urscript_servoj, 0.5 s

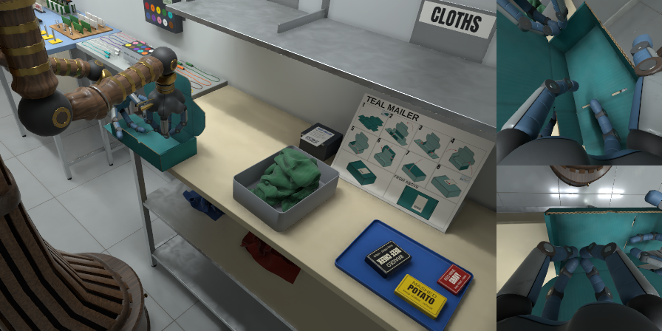R joints -29 -7 14 100 9 -88 -31, 484 -112 970, 5 14 -99, 69 71 14, 13, tips 0 -17 176, 15 0 175, 0 15 175, -15 0 176. L joints -4 -3 11 69 63 -76 -19, 502 60 923, 16 -84 -52, -98 -19 0, 181, tips 0 125 173, 15 0 179, 0 -75 179, -46 0 179. Torso joints 744. Base. Camera -185 -1101 1733, 59 53 -61, 69 -72 4
servoj([-0.5102, -0.1308, 0.2487, 1.7401, 0.1549, -1.5272, -0.5346]) # right
rq_move(238) # right
set_thumb([0.000, -0.017, 0.176]) # right
set_index([0.015, 0.000, 0.175]) # right
set_middle([0.000, 0.015, 0.175]) # right
set_ring([-0.015, 0.000, 0.176]) # right
servoj([-0.0664, -0.0519, 0.1977, 1.2079, 1.0944, -1.3187, -0.3316]) # left
rq_move(19) # left
set_thumb([0.000, 0.125, 0.173]) # left
set_index([0.015, 0.000, 0.179]) # left
set_middle([0.000, -0.075, 0.179]) # left
set_ring([-0.046, 0.000, 0.179]) # left
set_torso([0.744])
set_base([0.000, 0.000, 0.0000])

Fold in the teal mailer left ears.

servoj([-0.4710, -0.1269, 0.2611, 1.5894, 0.4049, -1.3517, -0.6580]) # right
rq_move(243) # right
set_thumb([0.000, -0.021, 0.179]) # right
set_index([0.020, -0.001, 0.179]) # right
set_middle([-0.001, 0.020, 0.179]) # right
set_ring([-0.020, -0.001, 0.179]) # right
servoj([-0.0620, -0.0400, 0.2023, 1.1715, 1.1114, -1.3198, -0.3633]) # left
rq_move(25) # left
set_thumb([0.000, 0.121, 0.175]) # left
set_index([0.015, 0.000, 0.178]) # left
set_middle([0.000, -0.075, 0.180]) # left
set_ring([-0.061, -0.004, 0.180]) # left
set_base([0.000, 0.000, -0.0002])
